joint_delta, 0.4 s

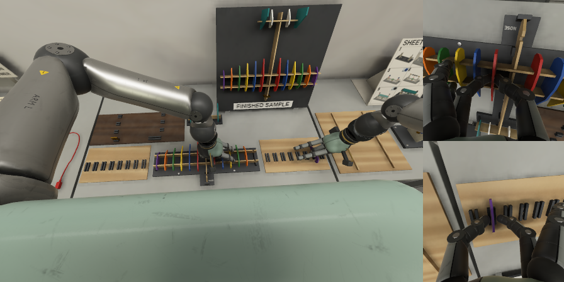R joints 89 88 -119 106 -59 0 16, 352 -481 29, 0 14 -99, 0 99 14, 12, tips 0 -15 145, 23 101 131, 0 14 146, -23 100 132. L joints 84 12 -110 114 -64 -16 99, 355 -30 52, 1 -14 -99, 0 99 -14, 0, tips 0 8 144, 23 -78 145, 0 -7 147, -23 -79 145. Torso joints 742. Base. Camera 116 -6 682, 45 -3 -89, -6 -100 0

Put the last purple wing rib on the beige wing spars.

R500500501498500501498488t500506500i500502498m500493500r500504497 Lt500501500i500500500m500499500r500499500 B500500500
